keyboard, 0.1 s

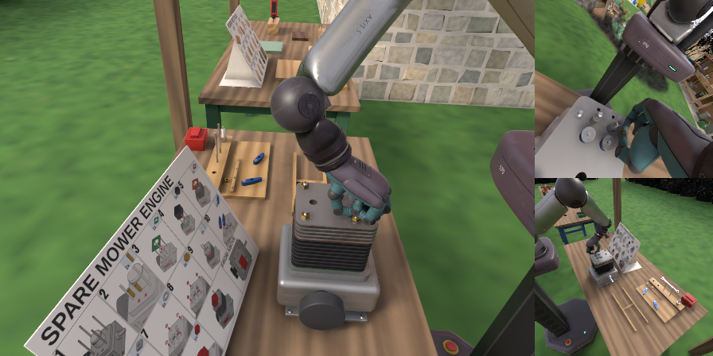R 163 411 448, 1 100 0, 98 -1 -20, 2, tips 17 34 106, 18 58 109, 7 44 65, -10 40 58, -21 40 53. Base. Camera 628, 1 59 81, 100 -3 0

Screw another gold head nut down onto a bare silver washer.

> q11 thumb 0 -2 1 index 0 3 1
